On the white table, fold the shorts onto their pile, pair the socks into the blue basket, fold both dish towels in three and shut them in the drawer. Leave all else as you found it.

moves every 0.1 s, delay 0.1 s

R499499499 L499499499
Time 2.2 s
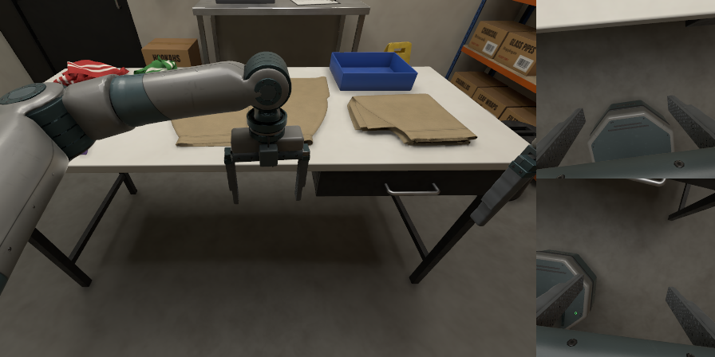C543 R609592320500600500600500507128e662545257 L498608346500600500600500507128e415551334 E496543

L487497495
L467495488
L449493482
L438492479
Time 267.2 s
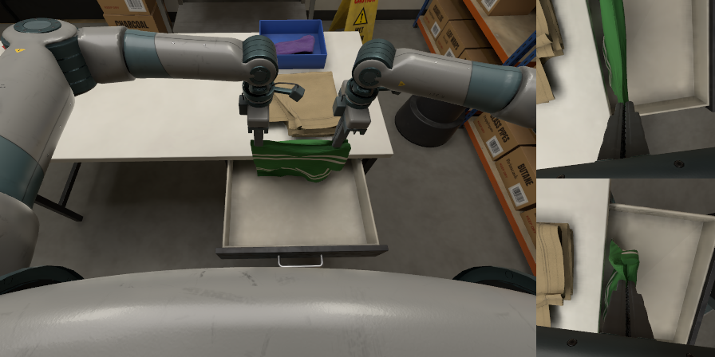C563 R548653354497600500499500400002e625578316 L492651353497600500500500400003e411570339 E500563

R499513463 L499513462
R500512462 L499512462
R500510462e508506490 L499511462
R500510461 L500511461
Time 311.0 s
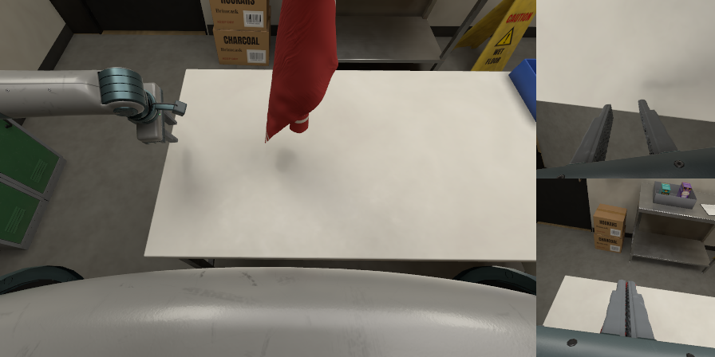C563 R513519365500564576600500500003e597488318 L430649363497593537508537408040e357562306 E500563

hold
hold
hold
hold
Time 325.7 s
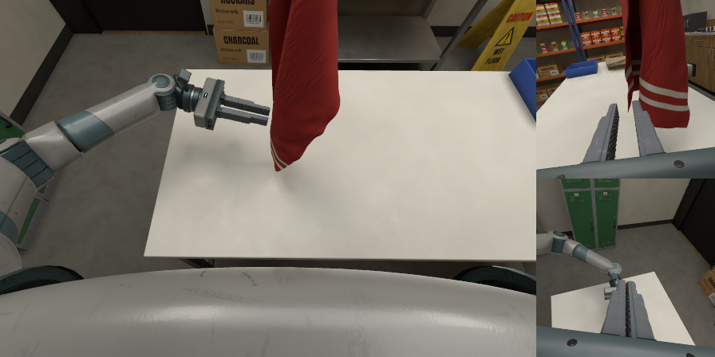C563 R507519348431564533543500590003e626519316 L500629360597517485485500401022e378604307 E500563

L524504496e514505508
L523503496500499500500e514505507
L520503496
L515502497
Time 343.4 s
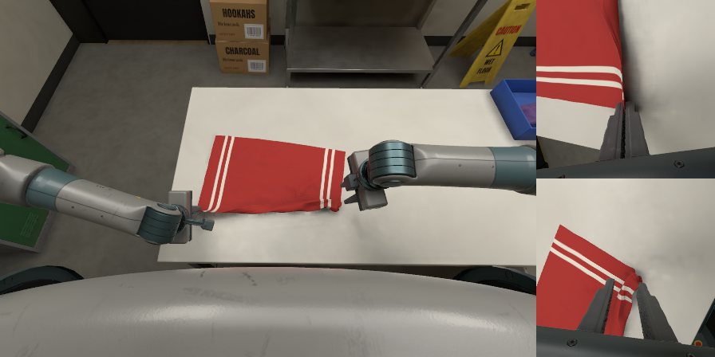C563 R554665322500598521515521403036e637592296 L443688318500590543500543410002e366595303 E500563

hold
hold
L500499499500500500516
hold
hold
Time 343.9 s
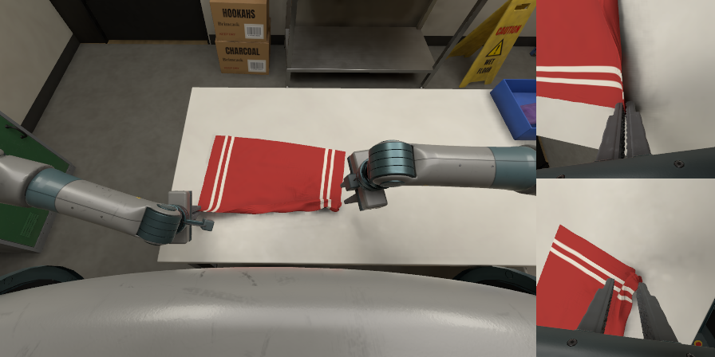C563 R554665322500598521515521403036e637592296 L443688318501590544500544410017e366595302 E500563

hold
hold
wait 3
R496499504498497499500 L500495497
R493499508495494497504 L500490494500500500503
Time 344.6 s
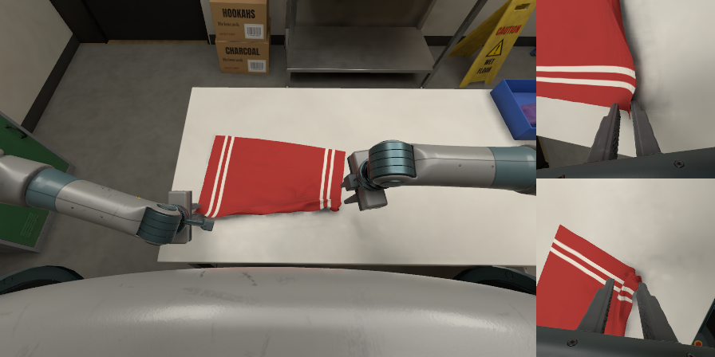C563 R554665322500598521515521403036e637592296 L443688318501590544500544410018e366595302 E500563

R488499515492490494500 L500483491e498494501
R484499520489487492503 L500479490e498493502
R481499523488485492500 L502478490500499500500e500494504
R479498525488484493500 L504479491499497500505
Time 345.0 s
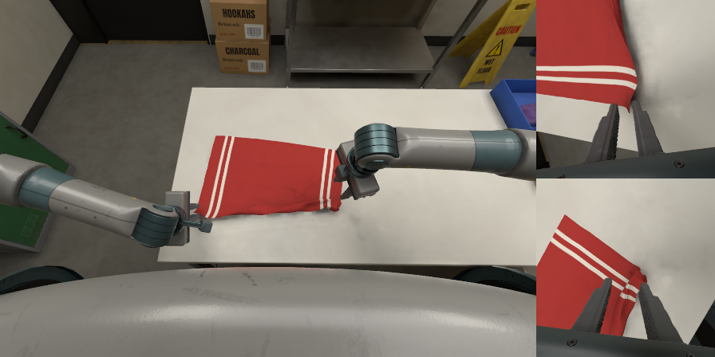C563 R550665327505599512527510404043e631592303 L443683315501590544500544410021e365593303 E500563

R477498526491484496500 L507482492496492498500
R476499528495485499500 L510485494492486497503
R475500528497485501500 L512488496490482496500
R474501529499485502503 L515490498489481496503
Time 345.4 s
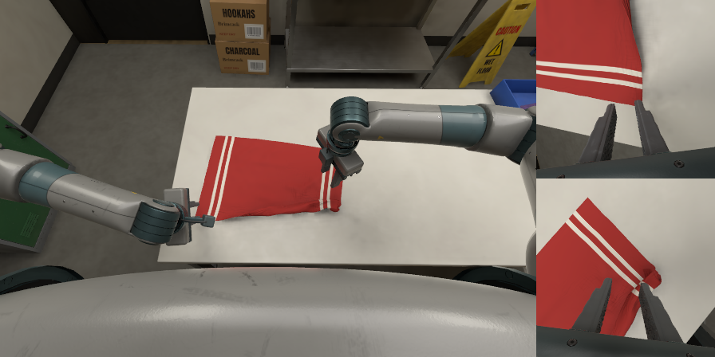C563 R544665334508600503542500409043e621590314 L445678313499592540507540409029e367593304 E500563

R474501529499485502500 L516492499489480496500
R473501530499485502500 L517492500489480495504
R473501530499485502500 L516492500489480495500e514498513
R473501530499485503500 L517492500489480495503
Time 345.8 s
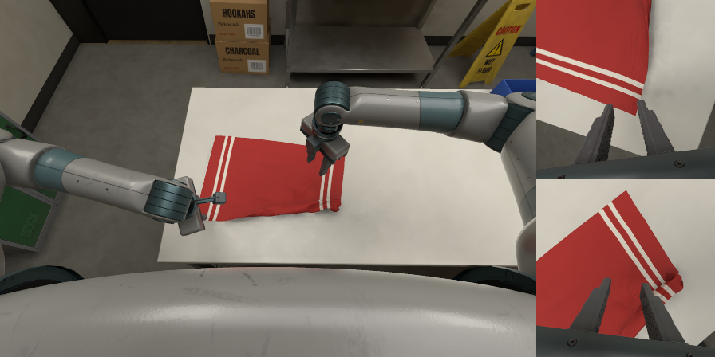C563 R534666345506600502558499419046e613589321 L450675313496596526532526409036e371594308 E500563

R473501529499485503500 L517492500489480496500
R473501529499485503504 L518492499489480496503
R473501529499485502500 L518492499489480496500
R473501529499485502500 L518492499489480495500
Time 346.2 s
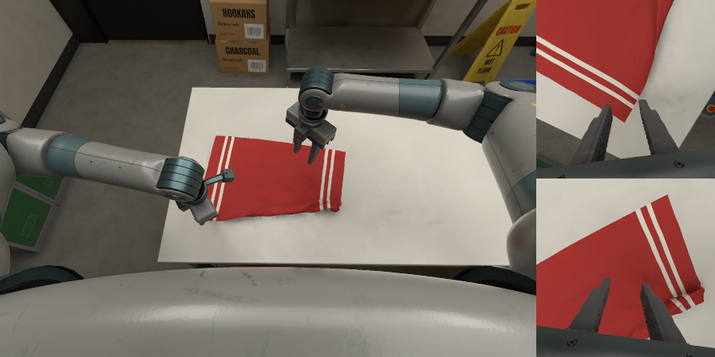C563 R525667355502600501571499430050e604588326 L456672313496599513553513416042e375593312 E500563

R472502529499485502500 L519494500491480495500
R472503528499485502500 L520495501492480496504
R471504527500485502500 L521498502495479497500
R470505526500484501500 L522500503498478499500
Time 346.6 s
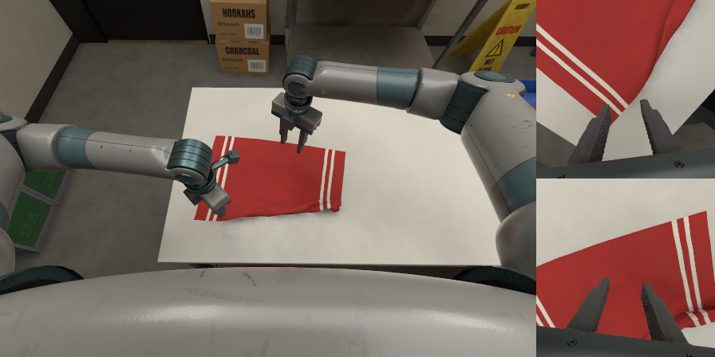C563 R516668365501600499582499443050e594587331 L462671313499600502571502430046e378595313 E500563

R469506525501484501500 L524502502499477499500
R468506525501483500500 L524503502500477500500e523515507
R468506524501483500500 L524504503500477500500
R468506524501483500500 L524504503500477500503
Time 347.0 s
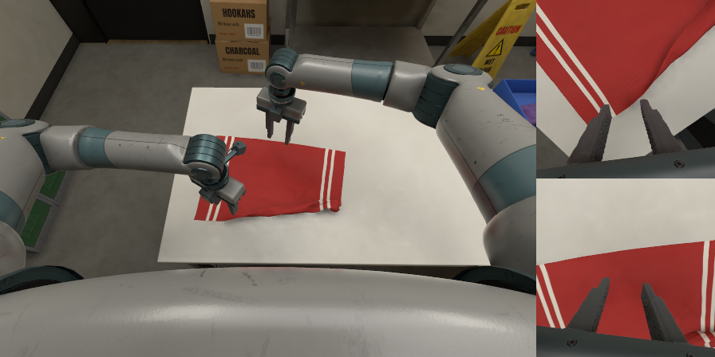C563 R506670374500600499591500459050e582587335 L469671314500600500587500450046e384599315 E500563

R468507524501483500500 L524504503500477500500
R469507523501484500500 L524503503501477499500
R474505520501486500500 L520503502501481500500
R480503515501490501500 L516502501501485500500
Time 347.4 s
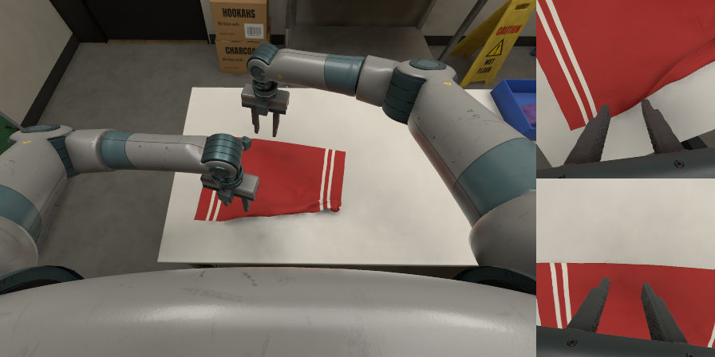C563 R496673381500600499597500477050e568586337 L477673316500600500597500474049e392605316 E500563

R489501509501494501500 L510501500
R495500504
hold
hold
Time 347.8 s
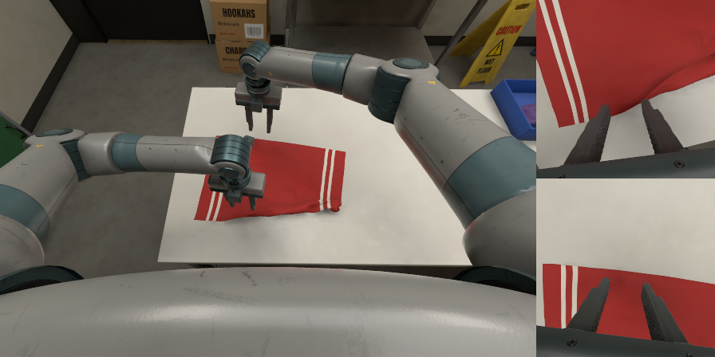C563 R492673385500600500599500484050e560586338 L480674316499600501599501484049e396608316 E500563

hold
R500501498500499500500 L501502501
R500503498 L501505504500499500500
R499506497 L502509506
R499507497 L503512508
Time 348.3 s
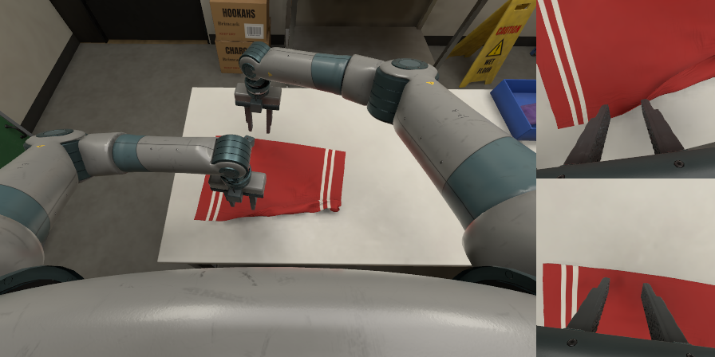C563 R491674385500600500599500485050e560586338 L480675317500600501599500485049e396608316 E500563

R499508496 L504514510500499499500
R499509496500499499500 L504515510
R499509496 L504515511500499499500
R499510496 L503515510
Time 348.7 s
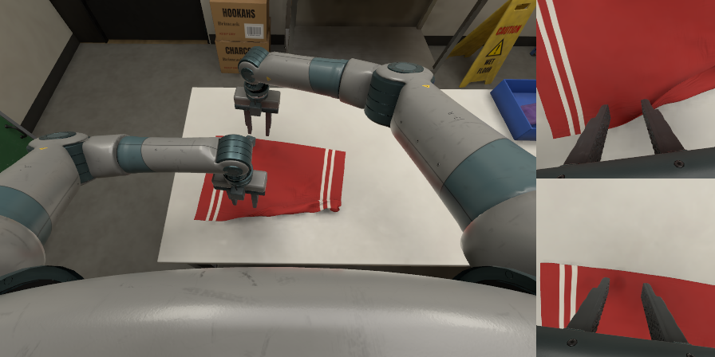C563 R491677384500600500599500486050e559588337 L481679320500600500599500486049e397609315 E500563

R500510497501499500500 L503516507
R500511497 L502517503
R500512497 L502517499e503504498
R500512497 L501516496
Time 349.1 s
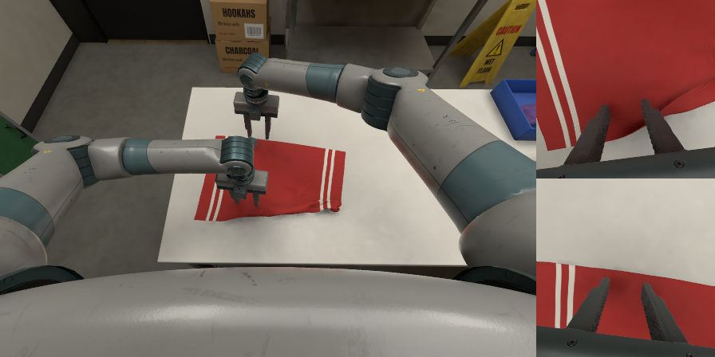C563 R490681383500600500599500487050e558589336 L482685322501600500599499486049e398611314 E500563

R499511497 L500512491500500500500
R499510497 L499507486
R499508497 L498503482
R500507497 L498501480
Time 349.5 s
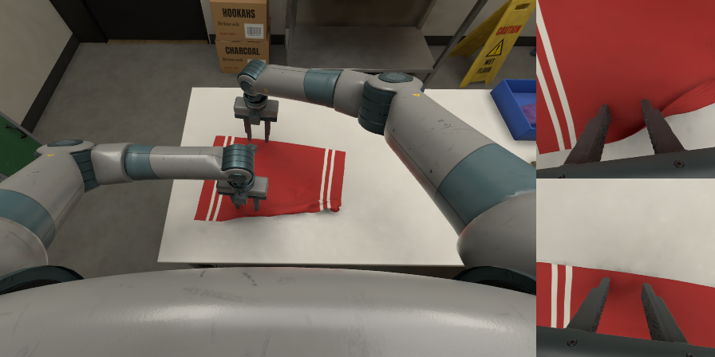C563 R490685383500600500599500487050e557592335 L482689320501600500599499486049e398613313 E500563

R501507498 L498500479
R501506499 L498500480
R501505499 L499499483
L499499487
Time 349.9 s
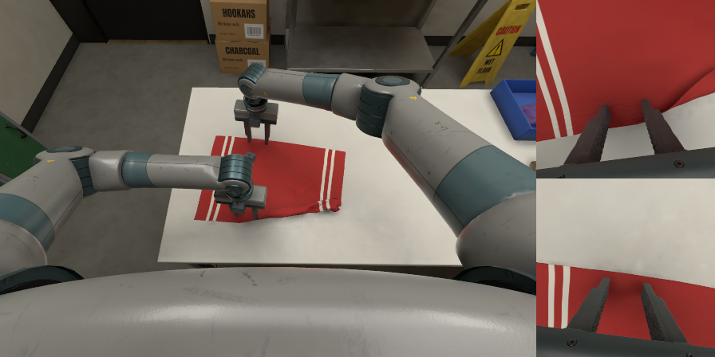C563 R490687383500600500599500487050e556593335 L481689314501600500599499486049e397615311 E500563

L500499492
R501500499
hold
hold
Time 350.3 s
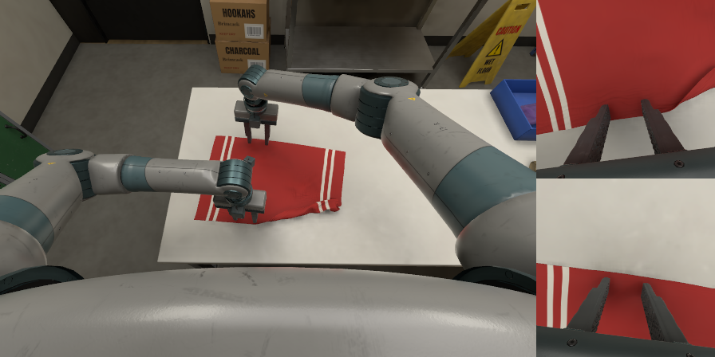C563 R490688382500600500599500487050e555594335 L481689311501600500599499486049e396616310 E500563

hold
hold
hold
L501499499
R501499498
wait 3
R501499499 L501500499
R501502499 L501502499
R501506499 L501505500
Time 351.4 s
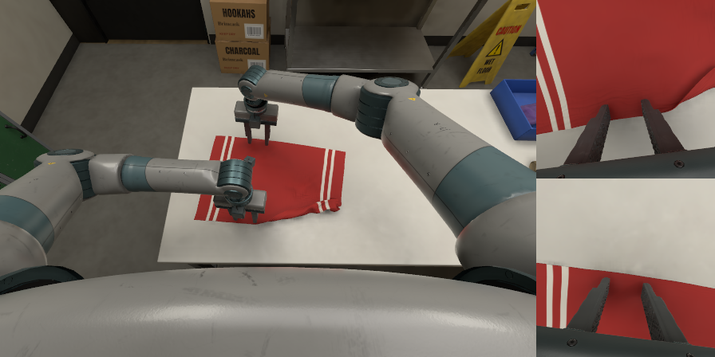C563 R490688382500600500599500487050e556594335 L481689311501600500599499486049e396616310 E500563

R501509499 L501506500
R501509499 L500506500
R500507499 L500505500500500500497
R501506499500500500497 L500505500500500500496
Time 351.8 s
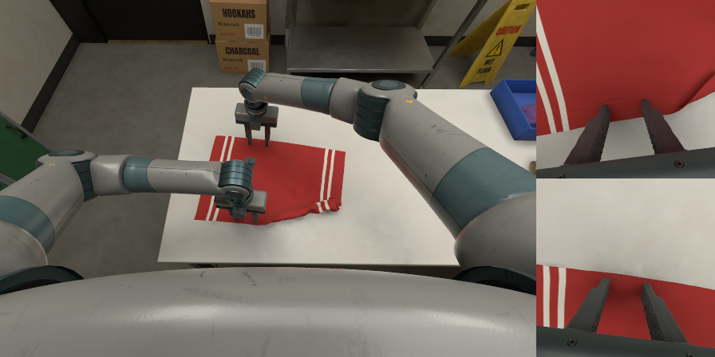C563 R490691383500600500599500487050e555595335 L481691312500600500599500486049e397616310 E500563

R501505499 L501503500
R501504499 L501503500500500500503
R501503499
R501502499 L500502500
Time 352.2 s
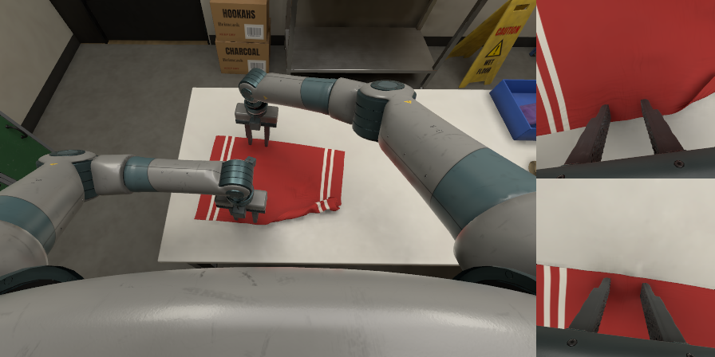C563 R490691383500600501599500487047e554595335 L481691312500600500599500486048e397616310 E500563

hold
hold
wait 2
R501502499500500500491 L500502499500500500490
L500502499500500500490
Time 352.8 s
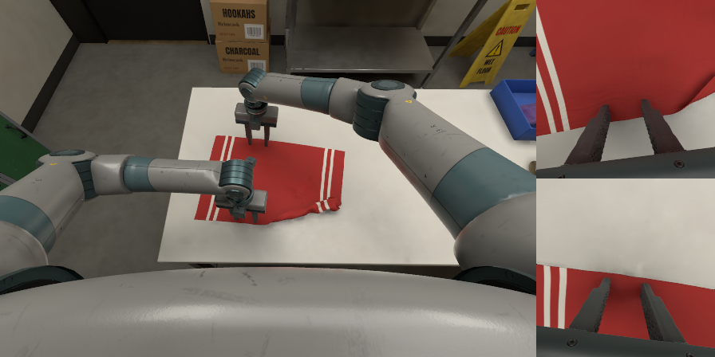C563 R490690383500600500599500487046e554595335 L481691312500600500599500486048e397616310 E500563

hold
R501501499500500500503
R501501499500500500495 L500502499500500500494
hold
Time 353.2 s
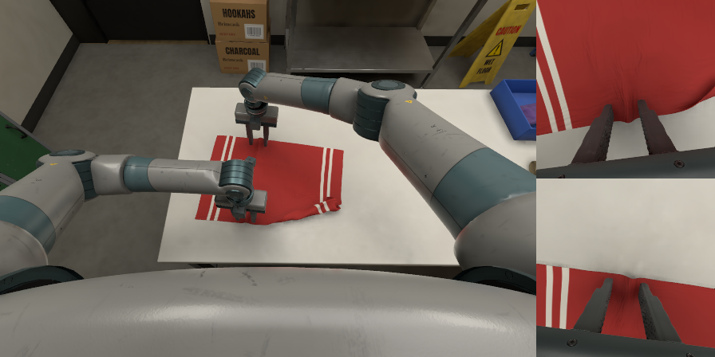C563 R490690383500600500599500487040e554595335 L481691312500600500599500486033e397616310 E500563

R501502499
hold
R501501499500500500490 L500501499501500500492
R501501499500500500490
R501502499500500500504 L500502499
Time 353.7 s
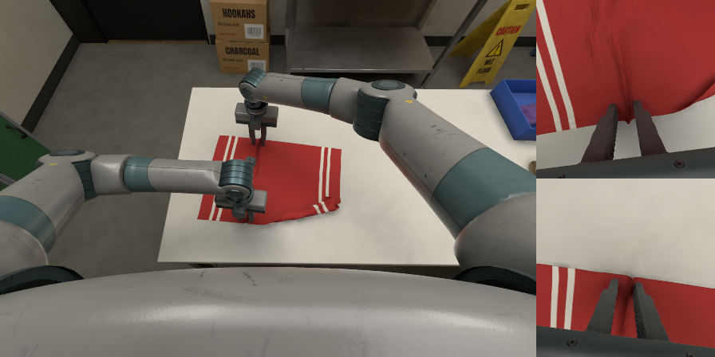C563 R490690383500600500599500487024e555595335 L481691312500600500599500486025e397616310 E500563

hold
hold
R501501498
R501501498500500500490 L500502499500500500494
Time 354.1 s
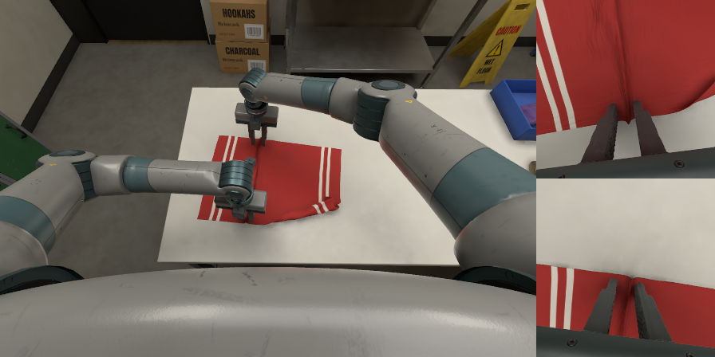C563 R490691383500600500599500487027e555595335 L481691312500600500599500486025e397616310 E500563

R501502498500500500490
hold
R501501499500500500503
R501502499500500500494 L500502499500500500492
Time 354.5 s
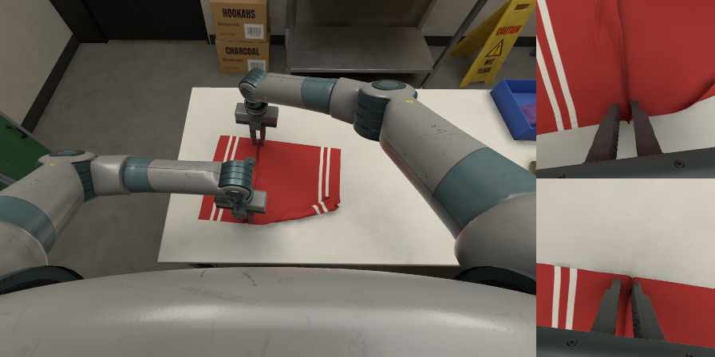C563 R490690383500600501599500487020e555595334 L481691312500600500599500486019e397616310 E500563

R501502499500500500490
hold
R501501499499500500503
R501501499499500500497 L500501499500500500496
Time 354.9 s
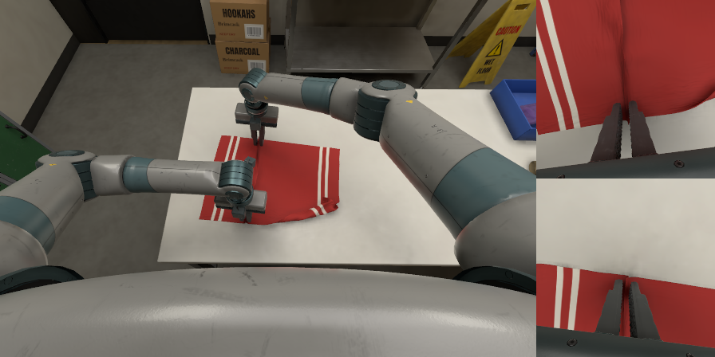C563 R490691383500600501599500486012e555595335 L481691312500600500599500486012e397616310 E500563

hold
L500502499
R500502499
R500502499500500500495
hold
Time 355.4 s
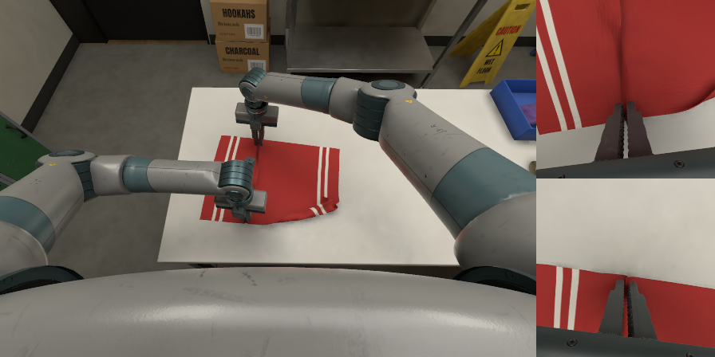C563 R490690383500600500599500486007e554595334 L481691312500600500599500486006e397616310 E500563

R500501498
hold
R500502499
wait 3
R500501498
hold
hold
R500502499
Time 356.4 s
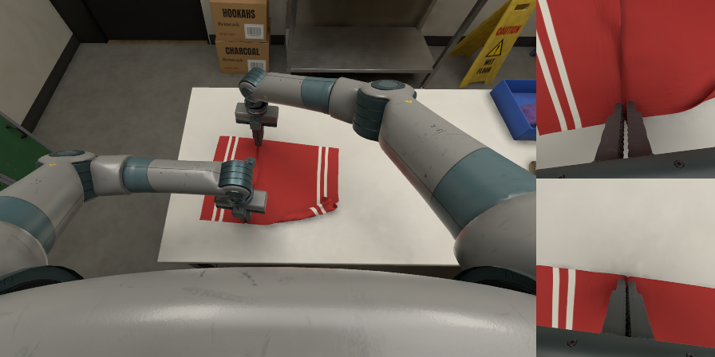C563 R490690383500600500599500486003e554595334 L481691312500600500599500486006e397616310 E500563

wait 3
R500501498
hold
R500502499
hold
L500501499
hold
R500501498 L500502499500500500495
